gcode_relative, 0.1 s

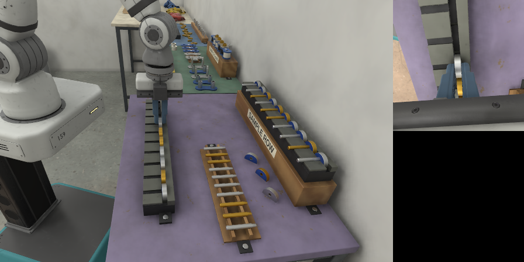R 442 28 55, -1 0 -100, 92 40 -1, 9. Camera 653 -493 404, -17 81 -57, 97 25 7

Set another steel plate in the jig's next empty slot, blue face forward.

G91 G1 X-0.2 Y-0.2 Z-1.1 A0.0 B0.0 C0.0 S0.0
